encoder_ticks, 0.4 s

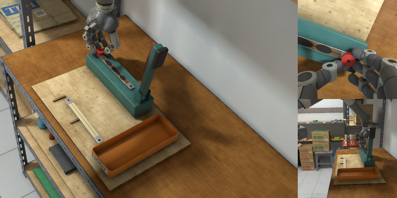R joints 10 54 -4 81 -10 52 -106, 688 -144 105, 0 0 -100, 22 98 0, 17, tips 0 -20 175, 30 17 177, 0 20 178, -30 13 176. Torso joints 872. Base. Camera -392 -663 1086, 67 19 -72, 38 -92 11
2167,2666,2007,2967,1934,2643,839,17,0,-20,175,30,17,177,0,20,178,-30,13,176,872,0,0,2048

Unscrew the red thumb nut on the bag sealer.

2199,2663,2060,2973,1880,2637,620,2,0,-10,171,30,12,175,0,11,175,-30,13,176,873,0,0,2048
